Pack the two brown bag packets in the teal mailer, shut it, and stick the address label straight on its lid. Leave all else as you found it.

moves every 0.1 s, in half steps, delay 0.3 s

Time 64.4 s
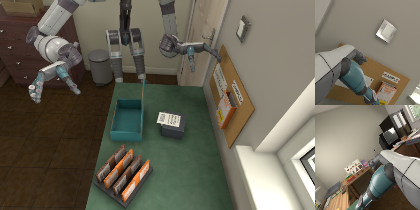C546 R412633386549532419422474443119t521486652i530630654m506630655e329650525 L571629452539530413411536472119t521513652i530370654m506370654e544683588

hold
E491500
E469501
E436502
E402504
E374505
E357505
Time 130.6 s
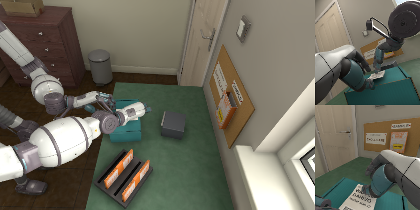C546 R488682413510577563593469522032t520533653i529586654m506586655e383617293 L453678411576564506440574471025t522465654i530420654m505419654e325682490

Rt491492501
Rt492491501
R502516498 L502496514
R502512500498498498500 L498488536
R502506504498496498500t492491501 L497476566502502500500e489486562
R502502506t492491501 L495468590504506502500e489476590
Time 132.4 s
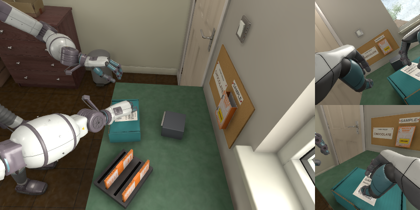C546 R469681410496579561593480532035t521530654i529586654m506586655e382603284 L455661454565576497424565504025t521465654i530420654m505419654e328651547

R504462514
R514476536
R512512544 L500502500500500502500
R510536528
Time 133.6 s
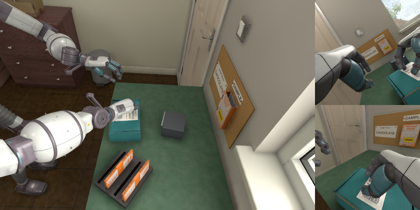C546 R471681417495579561593481532034t521531654i529586654m506586654e385605289 L455661454564577497423564504025t521465654i530420654m505419654e329651547

R508514452
R504534478
R500540496
hold
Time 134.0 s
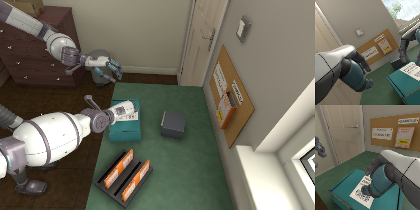C546 R472678408496579561593480532034t521531654i529586654m506586654e385596284 L455661454564577497424564504025t521465654i530420654m505419654e329651547

R500508500
hold
hold
R500480500t497498499m500499500
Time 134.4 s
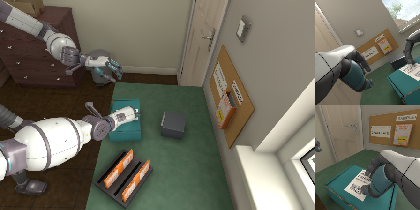C546 R473683405495579561593481532033t523532653i529586654m506586654e386595285 L455661454564577497424564504025t521465654i530420654m505419654e329651547

R500452496
R504426480t499499500
R504422460
R505436446
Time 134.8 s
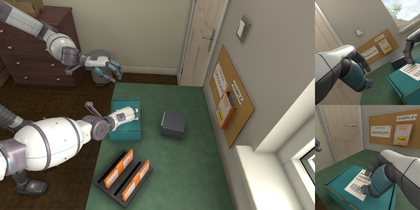C546 R472682405495579561593481532034t522531653i529586654m506586654e386594284 L455661454564577497423564504025t521465654i530420654m505419654e329651547

R507458438e516368506
R509472432t501500500e512386510
R507476436e506406510
R505478442e504420512
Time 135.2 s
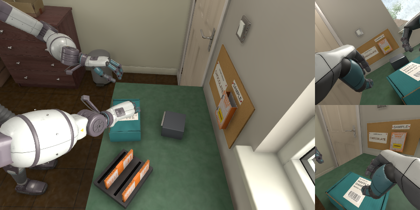C546 R473668398496579561593480532034t521530653i529586654m506585654e386577281 L455661454564577497424564504025t521465654i530420654m505419654e329651547

R504484462
R502494482
hold
hold
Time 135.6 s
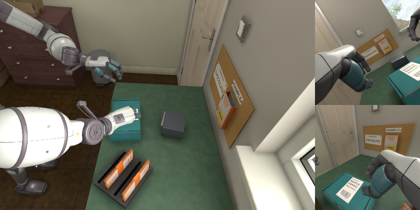C546 R475662385496579561593480532034t521530653i529586654m506585654e387558281 L455661454564577497424564504025t521465654i530420654m505419654e329651547

hold
hold
hold
hold
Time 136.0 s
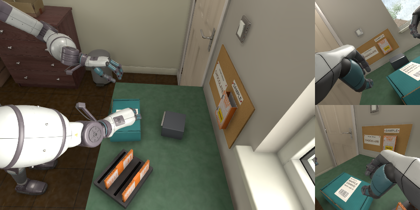C546 R475661382495579561593481532034t521530653i529586654m506585654e387554282 L455661454564577497423564504025t521465654i530420654m505419654e329651547

hold
hold
hold
hold
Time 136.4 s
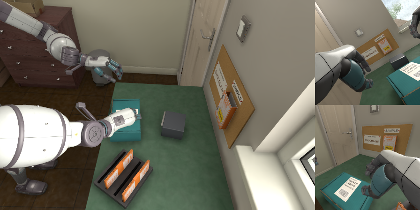C546 R475661382495579561593481532034t521530653i529586654m506585654e387554282 L455661454564577497423564504025t521465654i530420654m505419654e329651547

hold
hold
hold
hold
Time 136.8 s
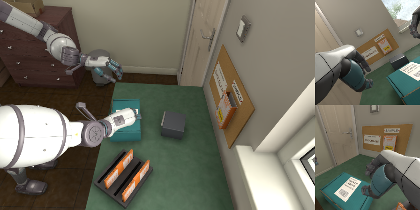C546 R475661382495579561593481532034t521530653i529586654m506585654e387554282 L455661454564577497423564504025t521465654i530420654m505419654e329651547

done
